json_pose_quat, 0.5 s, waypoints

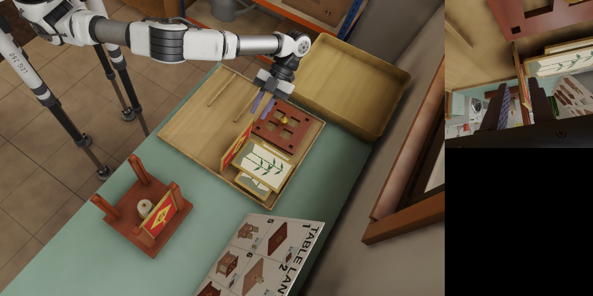R 738 347 107, 22 -69 -69, 95 30 0, 26. Base. Camera 1050 -83 875, -33 31 -89, 62 78 4
{"arm": {"position": [0.738, 0.347, 0.107], "rotation": [0.316, 0.545, 0.741, -0.232], "gripper": 0.026}, "base": [0.000, 0.000, 0.000]}

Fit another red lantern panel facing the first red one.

{"arm": {"position": [0.752, 0.300, 0.060], "rotation": [0.338, 0.539, 0.731, -0.248]}}
